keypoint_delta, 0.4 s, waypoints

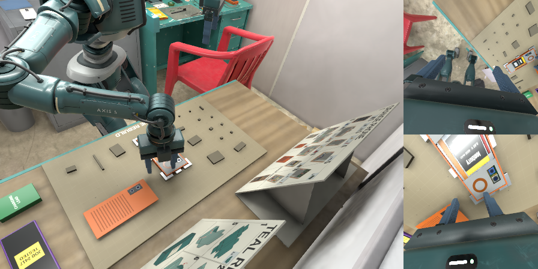R -47 568 405, 0 100 0, 95 0 32, 57. L 70 340 794, 0 100 0, -25 0 -97, 110. Base. Camera 614, 9 72 69, 99 -12 0

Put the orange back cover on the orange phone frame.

R447500432470499567526500433 L500500500 B499500500
